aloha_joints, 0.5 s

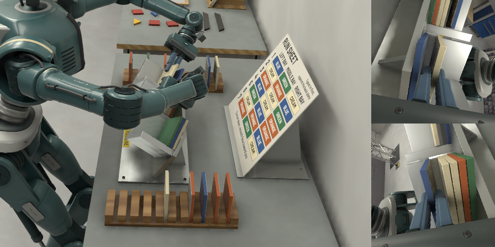R joints 94 37 -104 93 -31 62 -41, 410 -23 168, -40 71 -58, 82 0 -57, 9. L joints 90 54 -102 83 147 -84 125, 433 196 152, -40 -71 -58, -82 -1 57, 9. Torso joints 380. Base. Camera 376 -1442 982, 6 84 -54, 100 -3 7
[1.577, 0.941, -1.777, 1.447, 2.559, -1.461, 2.179, 0.08, 1.647, 0.646, -1.821, 1.623, -0.547, 1.086, -0.707, 0.09, 0.380, 0.000, 0.000, 0.000]

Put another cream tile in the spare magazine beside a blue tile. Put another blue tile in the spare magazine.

[1.579, 0.941, -1.777, 1.447, 2.560, -1.463, 2.180, 0.22, 1.647, 0.645, -1.821, 1.623, -0.547, 1.086, -0.707, 0.22, 0.380, 0.000, 0.000, 0.000]
